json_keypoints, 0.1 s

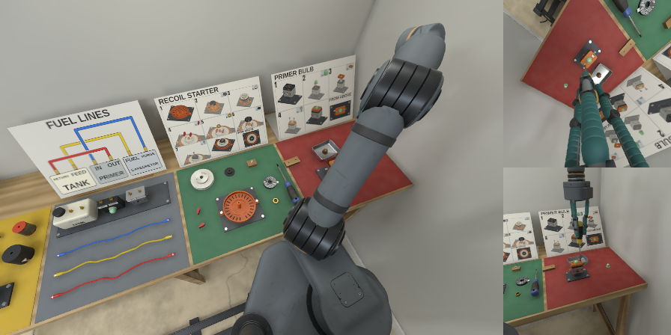R 570 -3 238, 0 0 -100, -54 84 0, 32. Camera 5 191 772, 51 18 -84, 33 -94 0
{"arm": {"points": [570.6, -3.6, 358.2, 584.2, -25.2, 238.1, 556.0, 18.3, 238.2]}}

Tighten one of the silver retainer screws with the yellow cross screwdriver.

{"arm": {"points": [570.5, -3.8, 356.2, 578.8, -18.3, 236.0, 559.9, 11.4, 236.3]}}
